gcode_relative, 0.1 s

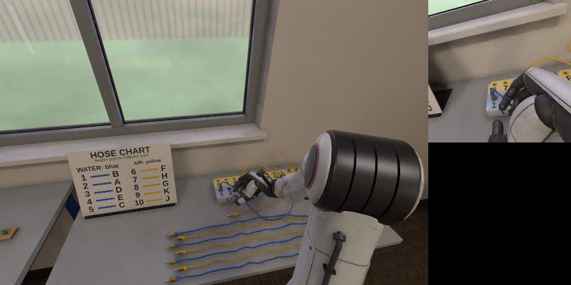R 577 -44 116, 11 70 -71, 95 -27 -13, 10, tips 24 44 155, 25 89 157, 9 61 105, -14 57 94, -30 56 85. Base. Camera 29 140 775, 82 -15 -56, -18 -98 0

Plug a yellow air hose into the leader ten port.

G91 G1 X-1.3 Y2.7 Z-7.0 A-2.3 B-0.9 C3.2 S9.6
